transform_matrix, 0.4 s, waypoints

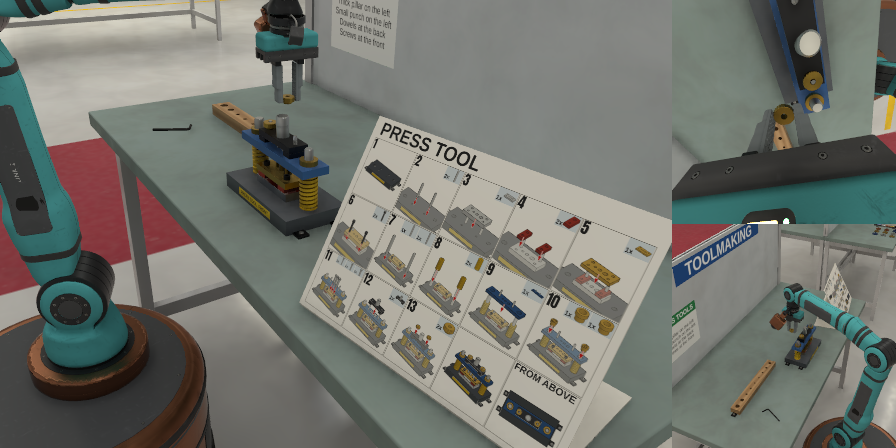R 375 -339 1063, 1 1 -100, -88 47 0, 27. Base. Camera -568 -1053 1418, 74 47 -48, 54 -84 3
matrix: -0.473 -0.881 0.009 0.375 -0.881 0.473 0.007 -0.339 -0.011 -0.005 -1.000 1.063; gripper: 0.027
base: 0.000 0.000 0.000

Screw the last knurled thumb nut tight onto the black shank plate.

matrix: 0.217 -0.976 -0.003 0.295 -0.976 -0.217 0.001 -0.415 -0.001 0.003 -1.000 1.076; gripper: 0.017
